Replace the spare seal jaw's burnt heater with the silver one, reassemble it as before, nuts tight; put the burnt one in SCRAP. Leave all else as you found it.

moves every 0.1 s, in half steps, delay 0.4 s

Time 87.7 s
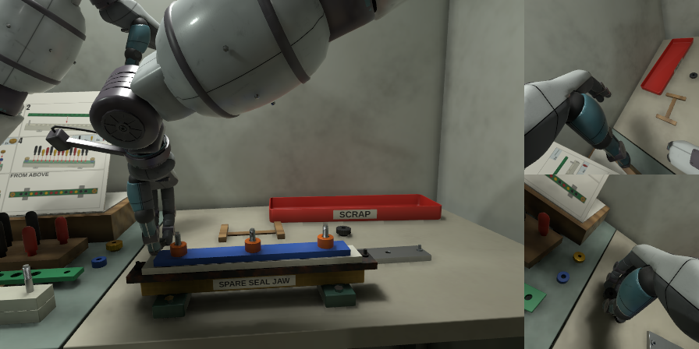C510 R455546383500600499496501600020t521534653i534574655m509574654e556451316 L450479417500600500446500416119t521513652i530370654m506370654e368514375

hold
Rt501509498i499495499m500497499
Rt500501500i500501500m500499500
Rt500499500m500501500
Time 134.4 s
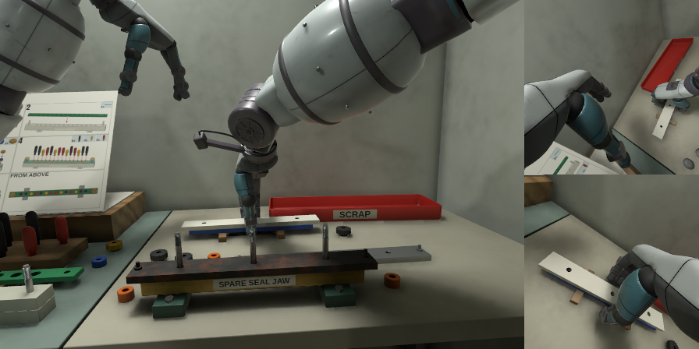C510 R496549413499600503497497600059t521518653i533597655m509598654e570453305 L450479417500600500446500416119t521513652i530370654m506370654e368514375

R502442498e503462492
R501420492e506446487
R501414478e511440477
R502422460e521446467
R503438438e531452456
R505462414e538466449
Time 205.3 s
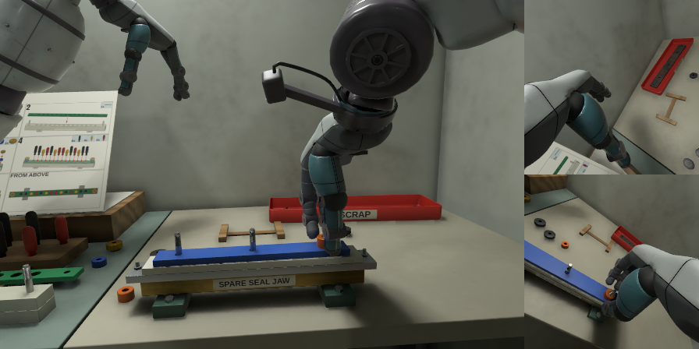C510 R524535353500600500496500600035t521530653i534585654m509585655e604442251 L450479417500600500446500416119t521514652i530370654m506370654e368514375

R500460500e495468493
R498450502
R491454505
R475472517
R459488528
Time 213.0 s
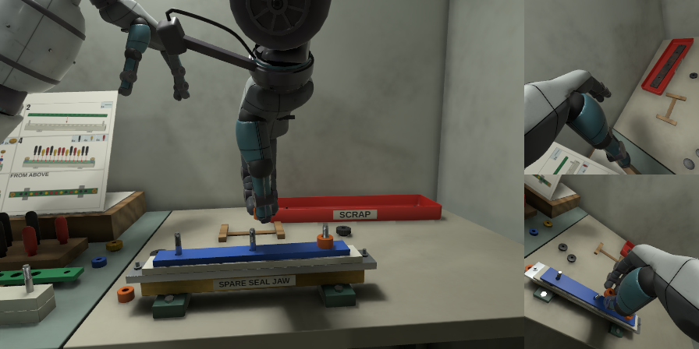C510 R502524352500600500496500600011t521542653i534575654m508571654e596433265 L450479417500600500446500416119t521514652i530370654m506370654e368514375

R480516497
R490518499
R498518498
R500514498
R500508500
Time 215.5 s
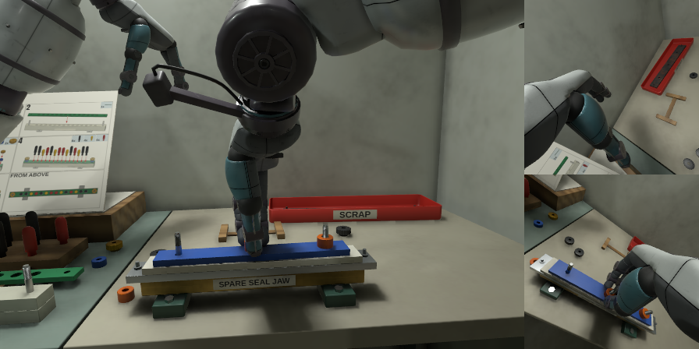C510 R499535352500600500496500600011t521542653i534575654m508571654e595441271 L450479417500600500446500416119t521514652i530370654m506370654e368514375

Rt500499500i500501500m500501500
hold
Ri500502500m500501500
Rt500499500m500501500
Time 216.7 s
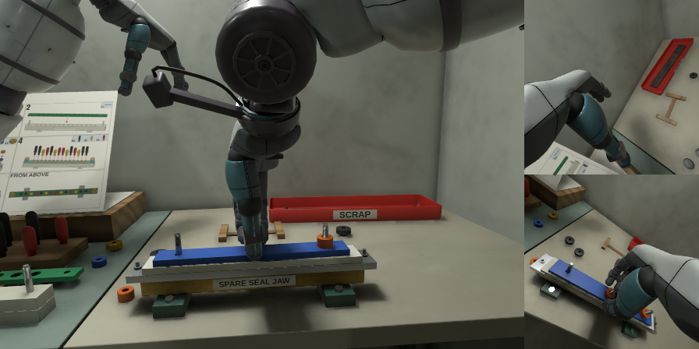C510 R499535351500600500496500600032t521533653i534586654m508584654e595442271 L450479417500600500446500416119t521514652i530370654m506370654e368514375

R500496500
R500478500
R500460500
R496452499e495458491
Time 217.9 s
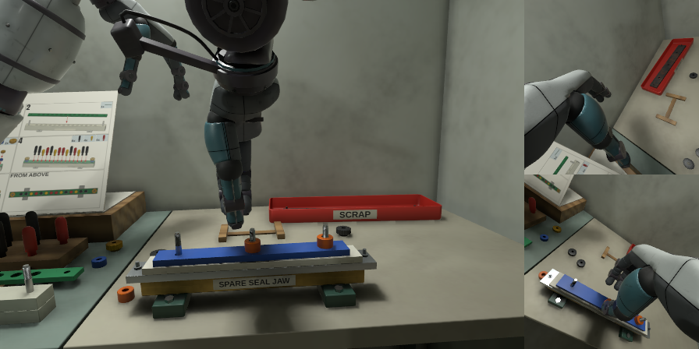C510 R492524352500600500496500600034t521531653i534585654m509585654e592434273 L450479417500600500446500416119t521514652i530370654m506370654e368514376

R409502502e428504576
R429506503e443508558
R453512503502500500500e458510540
R476534498e478524527
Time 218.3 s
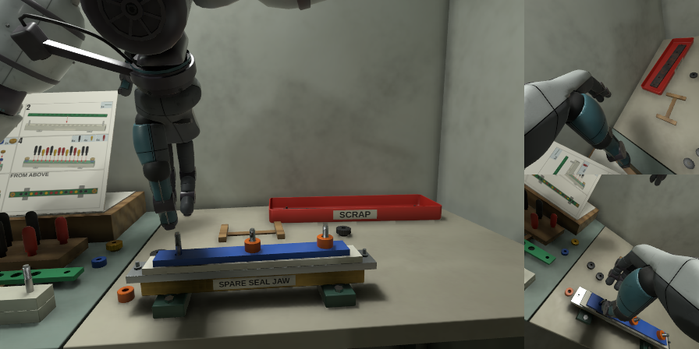C510 R470524352500600499496501600034t521531653i534585654m509585654e579433292 L450479417500600500446500416119t521514652i530370654m506370654e368514375

R492554499e487538520
R498574500e493554519
R500578500e495560518 Le502502500
R500568500e500552512
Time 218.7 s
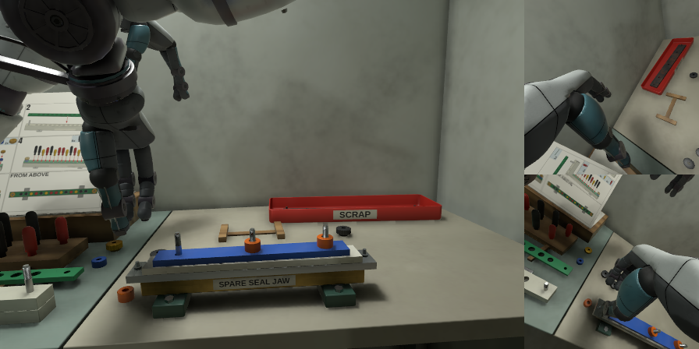C510 R456526353500600500496500600034t521531653i534585654m509585654e566434305 L450479417500600500446500416119t521513652i530370654m506370654e368514375

R500552498e499542508
R504548501t502501501e499538506
R505546505e501536504
R507546505t505499502e504536503
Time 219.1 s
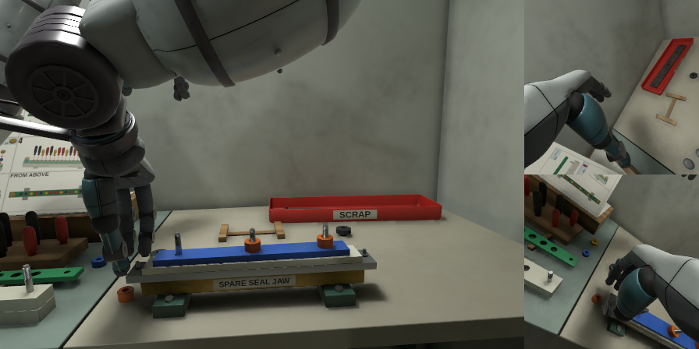C510 R456539353500600500496500600034t521531653i534585654m509585654e564444309 L450479417500600500446500416119t521514652i530370654m506370654e368514376

hold
Rt507498503
R507542505t507498503
R507528505t508498503
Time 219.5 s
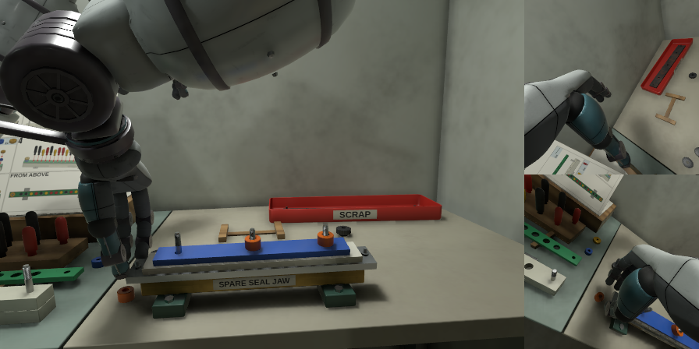C510 R455540352501600497496503600032t518532652i534585654m509585654e563445310 L450479416500600500446500416119t521514652i530370654m506370654e368514375

R508512503
R506498503t508497502e509502493
R504486501
R500486500
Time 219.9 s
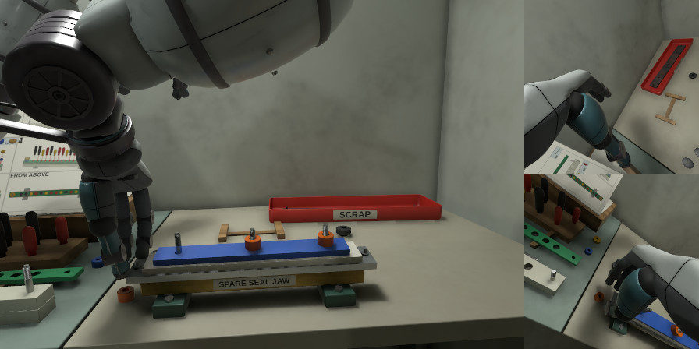C510 R455540352501600497496503600032t518533652i534585654m509585654e563444310 L450479416500600500446500416119t521514652i530370654m506370654e368514375

Rt497501499
R500496500t495501499
hold
Rt498500499
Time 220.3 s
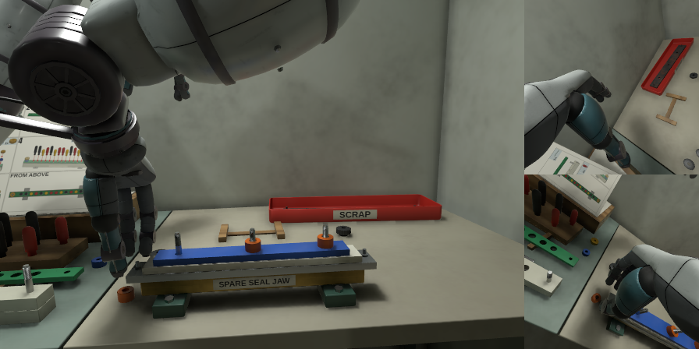C510 R456538353500600499496501600035t526530655i534585654m509585654e564443309 L450479417500600500446500416119t521513652i530370654m506370654e368514375

hold
R494502499500502500500
R482502499500506500500
R480510501500508500500
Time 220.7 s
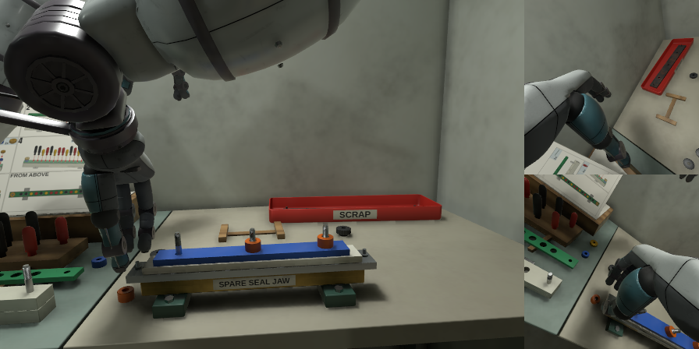C510 R456538353500600500496500600034t522531654i534585654m509585654e564443309 L450479417500600500446500416119t521514652i530370654m506370654e368514375

R488522502
R498532502e493518509
R500534500e495520507
R500534500e493524507
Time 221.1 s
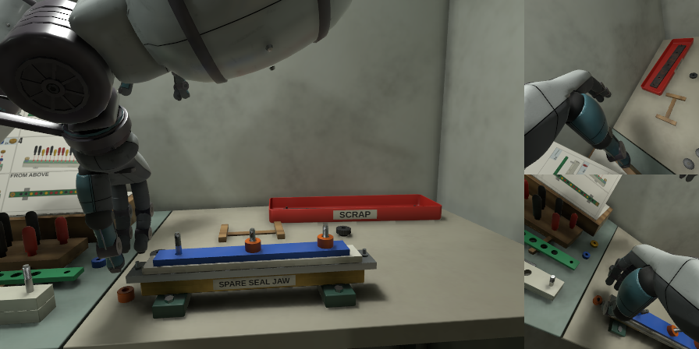C510 R454538353500600500498500600034t522531653i534585654m509585654e563444310 L450479417500600500446500416119t521514652i530370654m506370654e368514375

R500536500e497526506
R500536500e495528505
R498534498e497524506
R500522500
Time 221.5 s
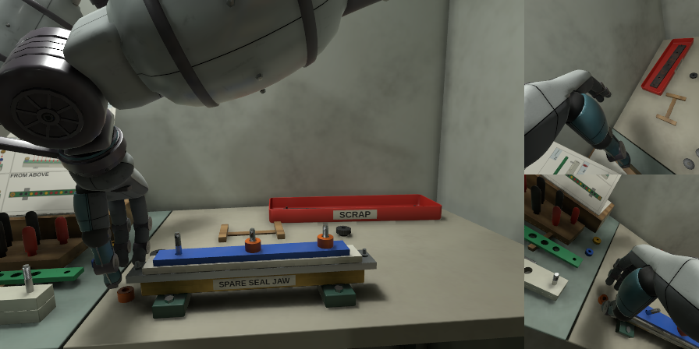C510 R453544353500600500500500600034t522531653i534585654m509585654e560448313 L450479417500600500446500416119t521514652i530370654m506370654e368514375

hold
R500502500
hold
Rt500501500
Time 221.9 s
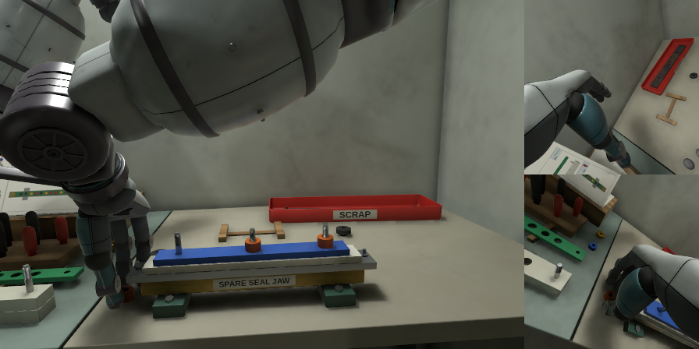C510 R453551353500600500500500600034t522531653i534585654m509585654e559453314 L450479417500600500446500416119t521514652i530370654m506370654e368514375

Rt500503500i500498500m500496500
Rt500504500i500496500m500495500
Rt500505500m500495500
Rt500505500i500496500m500495500
Rt500505500i500496500m500495500
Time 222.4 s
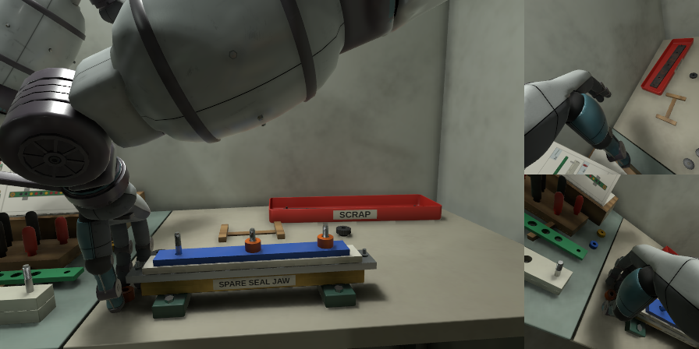C510 R453552353500600500500500600033t522531653i534585654m509585655e559454314 L450479417500600500446500416119t521514652i530370654m506370654e368514375

Rt500505500m500495500
Rt500505500i500496501m500495500
Rt500506500i500496501m500495500
Rt500507500i500495500m500498500
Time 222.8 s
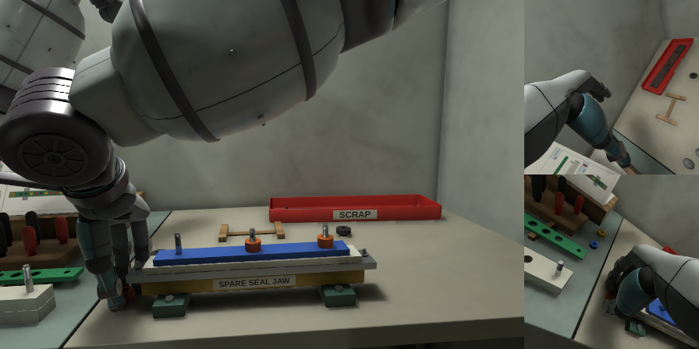C510 R453552353500600500500500600024t521534653i534580654m509578655e559454314 L450479417500600500446500416119t521514652i530370654m506370654e368514375

Rt500502499i500493499m500500499
Ri500493500
hold
Rt500509498i499500499m500497499
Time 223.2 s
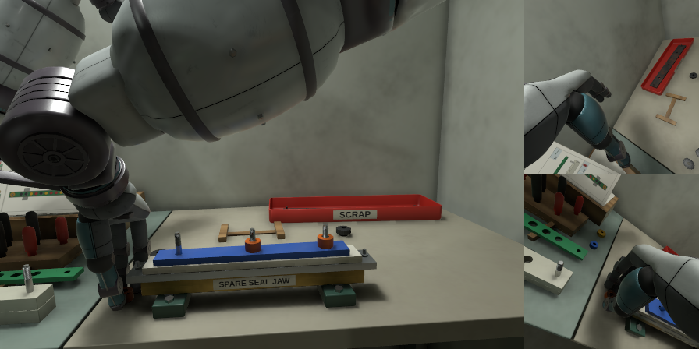C510 R453552353500600500500500600018t521537654i534576655m509573655e559454314 L450479417500600500446500416119t521514652i530370654m506370654e368514375

Rt501514497i499500498m500495498
Rt502517496i499497498m499494498
Ri499495498
R500492502t501513496
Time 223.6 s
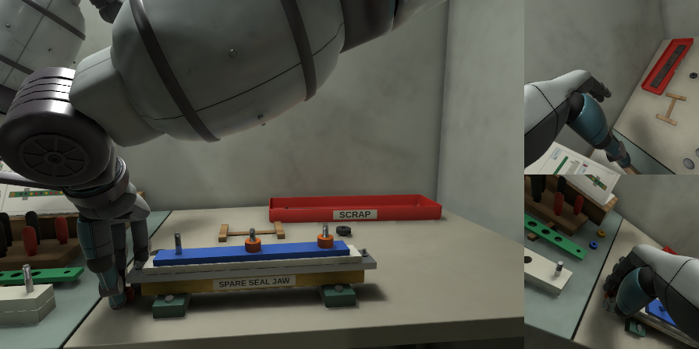C510 R453552353500600500500500600015t521537654i534570655m509574654e559454314 L450479417500600500446500416119t521514652i530370654m506370654e368514375

R500472502t501513497m500493497
R502448500t501512497e505462491
R502428500e508444487
R500414500e506436485 Le498498500
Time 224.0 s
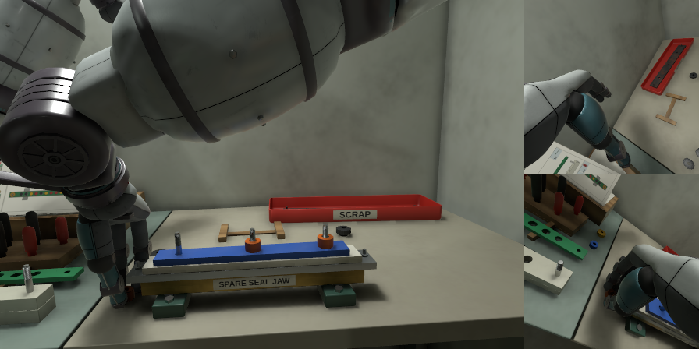C510 R453552353500600500500500600011t521541653i534572654m508574655e559454314 L450479417500600500446500416119t521514652i530370654m506370654e368514375

R500414500e507436483
R502420500e507442481
R504432501e507450481
R512454498
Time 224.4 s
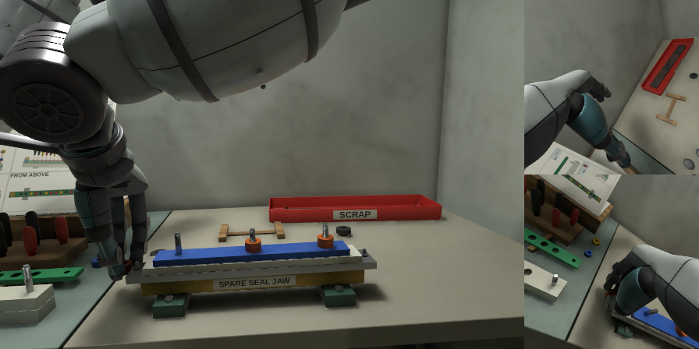C510 R453542353500600500500500600012t521541653i534571654m509574655e560447312 L450479417500600500446500416119t521514652i530370654m506370654e368514375

R528470500500498500500
R553490496
R578498495498496500500e566494437
R588500493e572498428
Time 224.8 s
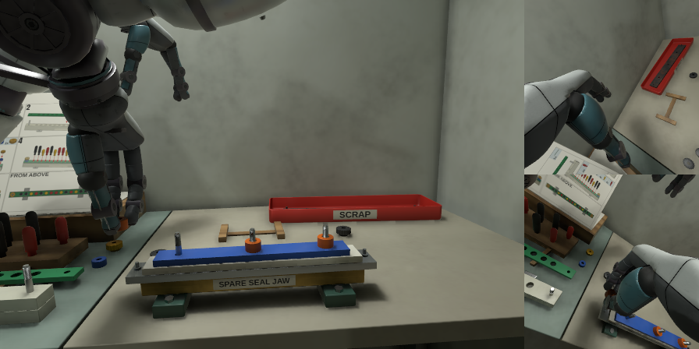C510 R453524353500600500500500600011t521541653i534571654m509574655e562435308 L450479417500600500446500416119t521514652i530370654m506370654e368514375

R582498494500498500500e565498429
R559504495500498500500e548506447
R535514497e529510470
R516514500e510508489
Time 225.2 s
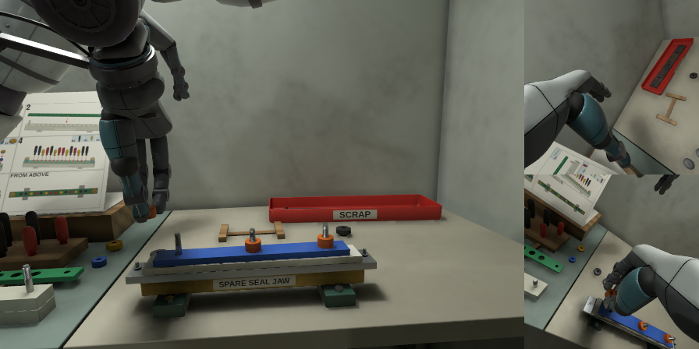C510 R466522352500600500498500600011t521541653i534571654m509574655e571432300 L450479417500600500446500416119t521514652i530370654m506370654e368514375

R506508501
hold
hold
R488502496
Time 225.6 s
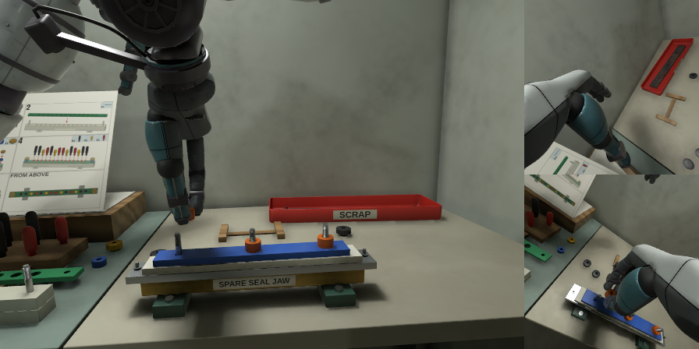C510 R477523351500600500497500600011t521541653i534571654m509574655e582433288 L450479417500600500446500416119t521514652i530370654m506370654e368514375

R477506494
R476512496
R484514500
R494514499
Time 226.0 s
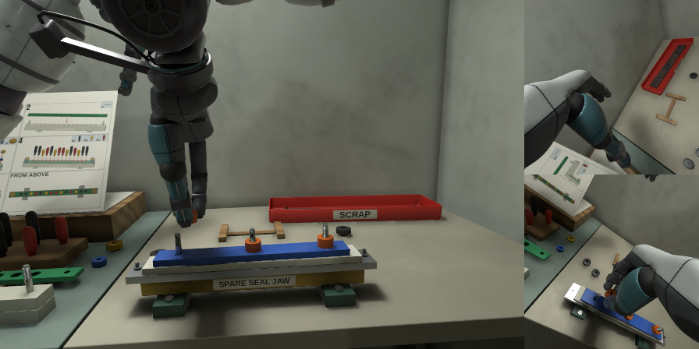C510 R477524351500600500497500600011t521541653i534571654m509574655e582434288 L450479417500600500446500416119t521514652i530370654m506370654e368514375

R500512498
R500512498
R500510500
R500506500500498500500
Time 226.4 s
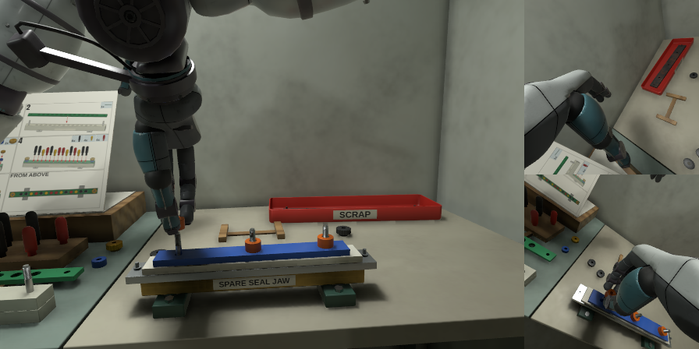C510 R473526350500600500497500600011t521541653i534571654m509574655e580436292 L450479417500600500446500416119t521514652i530370654m506370654e368514375

R500502500e498496500
Re498492500
hold
R500502500
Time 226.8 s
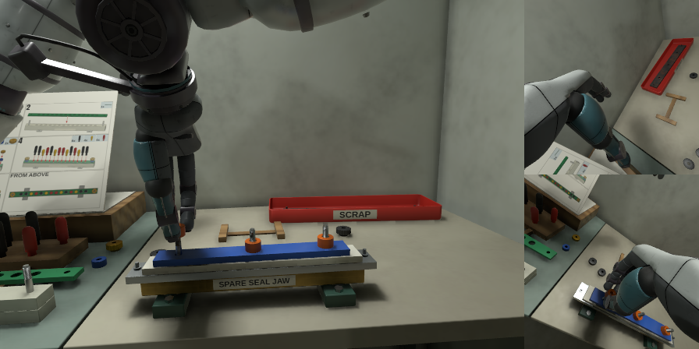C510 R473528350500600500497500600011t521541653i534571654m509574654e580438293 L450479417500600500446500416119t521514652i530370654m506370654e368514375

R500514500
R500526500
R498530500
R498526500
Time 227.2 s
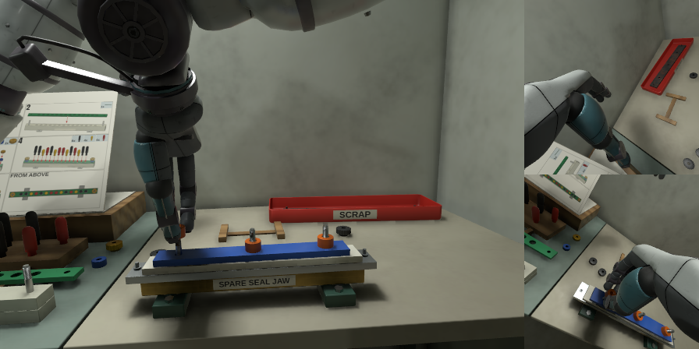C510 R473529350500600500496500600011t521541653i534571654m509574654e580437292 L450479417500600500446500416119t521514652i530370654m506370654e368514375

R500516498
hold
hold
hold
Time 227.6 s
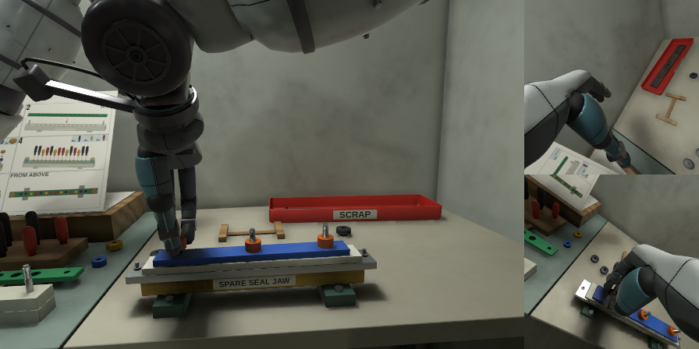C510 R473533350500600500496500600011t521541653i534571654m509574654e580441294 L450479417500600500446500416119t521513652i530370654m506370654e368514375

Rt501509498m500494498
Rt500503499i500498499m500498499
Rt500499500i500501500m500501500
hold
Ri500501500m500501500
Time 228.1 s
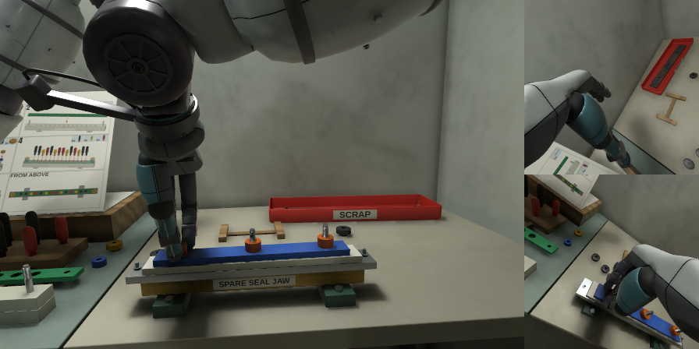C510 R473535350500600500496500600011t521541653i534571654m509574654e580442294 L450479417500600500446500416119t521514652i530370654m506370654e368514375

Rt500499500i500501500
Rt500497500i500503500m500503500
Rt500494500i500509500m500507500
Rt500492500i499512500m500511499
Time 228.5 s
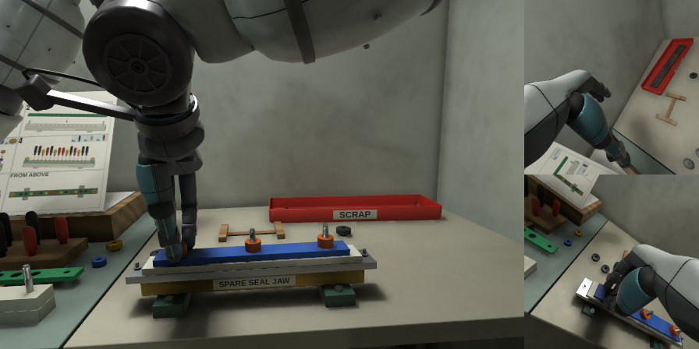C510 R473535350500600500496500600015t521539654i534573654m509576655e580442294 L450479417500600500446500416119t521514652i530370654m506370654e368514375

Rt501492500i499510500
Rm500504500
Ri500502500
hold
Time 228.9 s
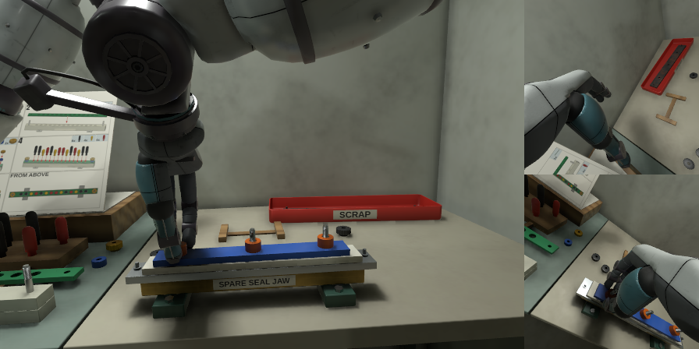C510 R473535350500600500496500600025t521535654i534579654m509581655e580442294 L450479417500600500446500416119t521514652i530370654m506370654e368514375

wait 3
R500496500
R500480500e499480496
R500462502e499466492
R497452504e497462491
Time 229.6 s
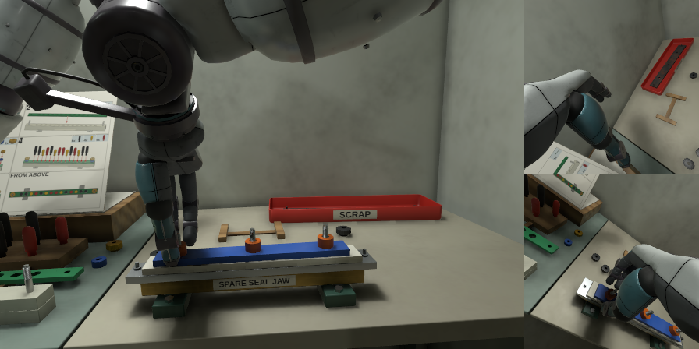C510 R473535350500600500496500600038t522529653i533587654m509587654e580442294 L450479417500600500446500416119t521514652i530370654m506370654e368514375

R495454509e495466495
R490470527e487480508
R481488546e478490523
R471498569e462502541
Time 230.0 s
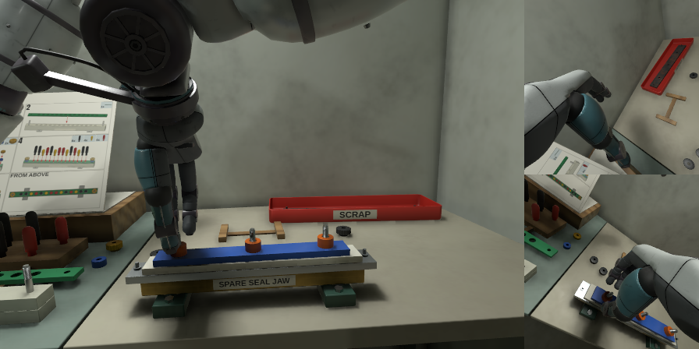C510 R473529350500600500496500600038t522529653i533587654m509587654e580439293 L450479417500600500446500416119t521514652i530370654m506370654e368514375

R463500585e454506550
R460508591e450512553
R461518587e448518553
R467536574e454530548
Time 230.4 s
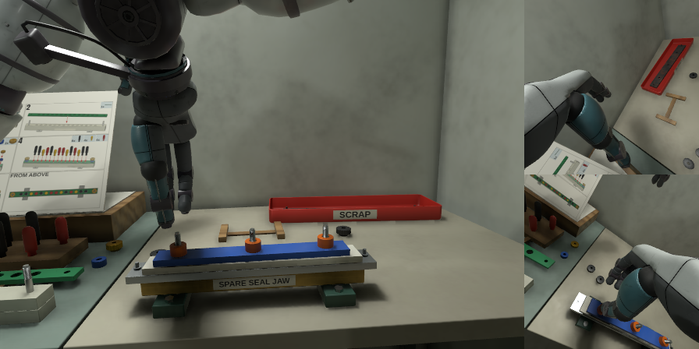C510 R470524357500600500496500600038t522529653i533587654m509587654e577434295 L450479417500600500446500416119t521514652i530370654m506370654e368514375

R475552559e466542539
R484570538e475552533
R491580521e482554524
R497572508
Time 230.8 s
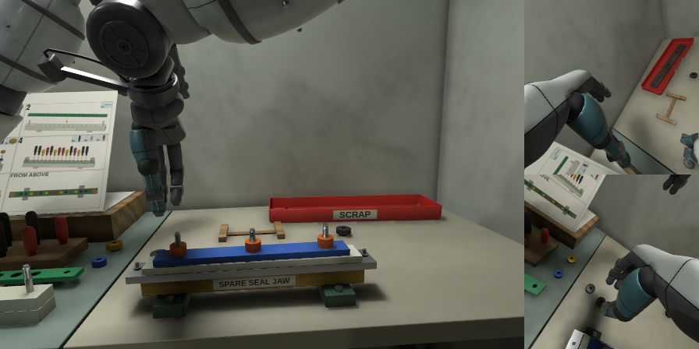C510 R462526375500600499496501600038t522529653i533587654m509587654e566436305 L450479417500600500446500416119t521514652i530370654m506370654e368514375

R498550502
R500530498
hold
hold
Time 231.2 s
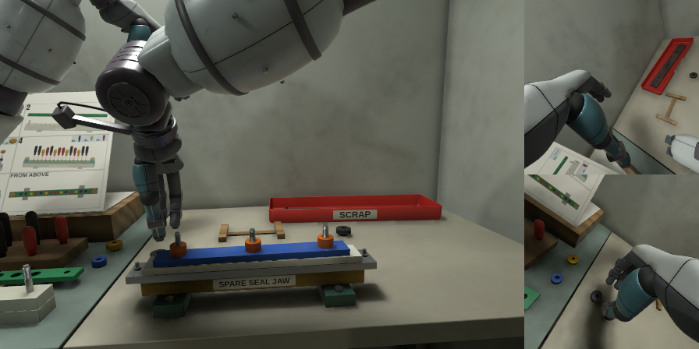C510 R459539382500600499496501600038t522529653i533587654m509587654e560446312 L450480417500600500446500416119t521514652i530370654m506370654e368514376

hold
R490502500
R482508501
R482516501
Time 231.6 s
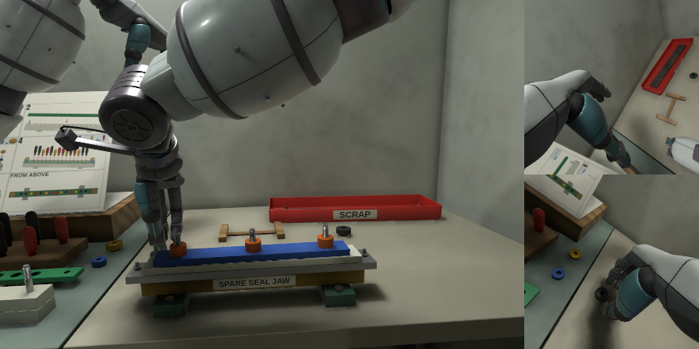C510 R458546383500600500496500600038t522529653i533587654m509587654e559451313 L450479417500600500446500416119t521514652i530370654m506370654e368514375

R490522502e493512507
R496524501502500500500e491512507
R498520500
R500512498
hold
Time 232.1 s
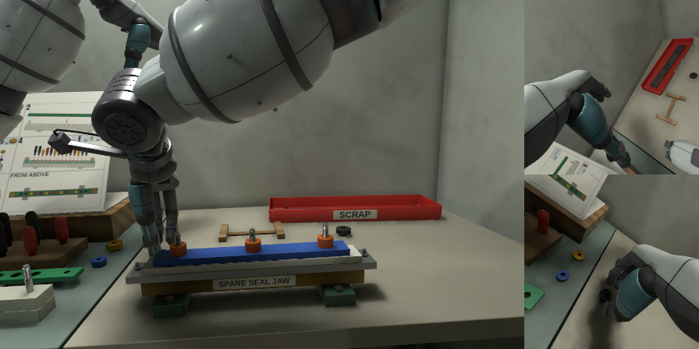C510 R456548383500600500496500600038t522529653i533587654m509587654e557453315 L450479417500600500446500416119t521514652i530370654m506370654e368514375

R500502500
Rt499500500
Rt500503500i500499500m500498500
Rt500506500i500495500m500495500
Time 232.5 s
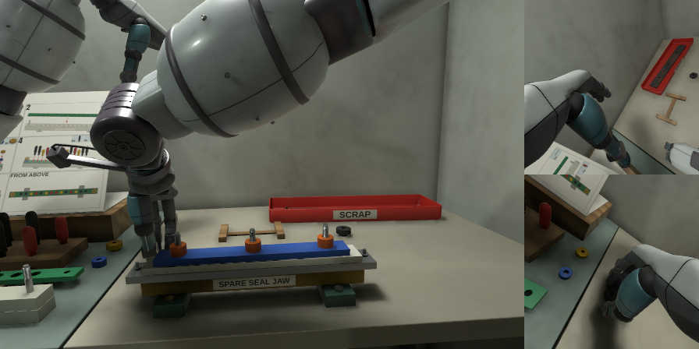C510 R455552383500600500496500600038t522529653i533587654m509587654e556455316 L450479417500600500446500416119t521514652i530370654m506370654e368514375

Rm500495500
Rt500506500i500495500m500495500
Rt500505500i500495500m500495500
Rt500506500i500495500m500495500
Rt500506499i500495500m500495500
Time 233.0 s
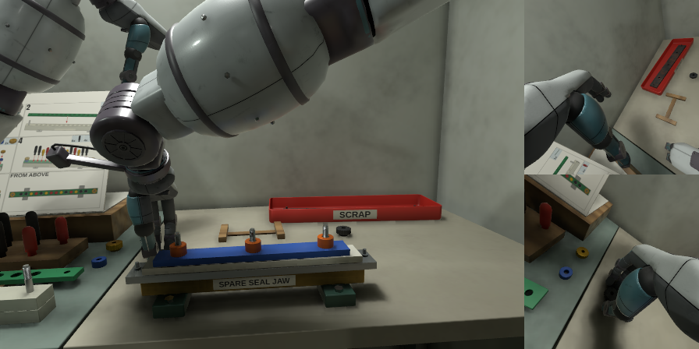C510 R455552383500600500496500600035t521530654i533585655m509585655e556455316 L450479417500600500446500416119t521514652i530370654m506370654e368514375

Rt500502499i500495500m500500499
Rt500506498i500499499m500498499
Rt501513497i499497499m500495498
Rt502520495i499494498m499492497
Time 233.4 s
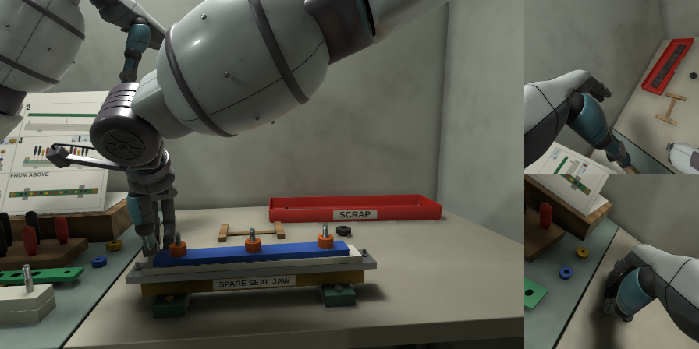C510 R455552383500600500496500600023t521535654i534578655m509579655e556455316 L450479417500600500446500416119t521514652i530370654m506370654e368514375

Rt502520495i499492498m499491497
R502498502i499491497
R502482502
R500460500t501517495
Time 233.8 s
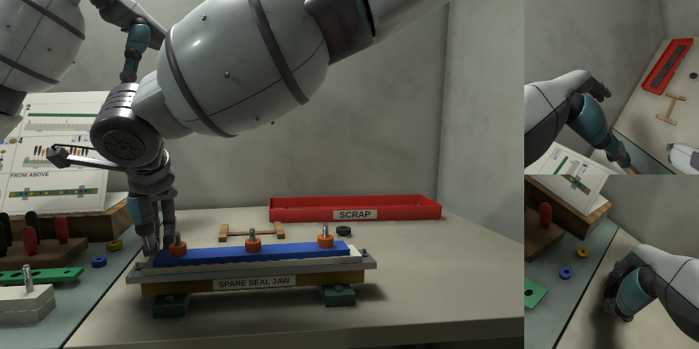C510 R455552383500600500496500600021t522537653i534578655m509578654e556455316 L450479417500600500446500416119t521514652i530370654m506370654e368514375

R500434500e503454492
R500420498e506442489
R503412494e508438485
R508416487e511440479
